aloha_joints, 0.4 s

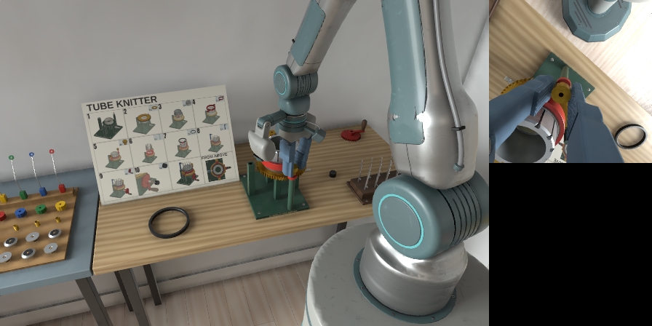R joints -28 19 133 1 28 -13, 367 182 154, -1 0 -100, -64 77 1, 25. Torso joints 187. Base. Camera -370 258 727, 80 4 -60, 3 -100 -3
[-0.488, 0.330, 2.317, 0.015, 0.497, -0.219, 0.27, 0.187, 0.000, 0.000, 0.000]

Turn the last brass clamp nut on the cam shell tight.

[-0.484, 0.349, 2.284, 0.002, 0.512, 0.708, 0.00, 0.187, 0.000, 0.000, 0.000]
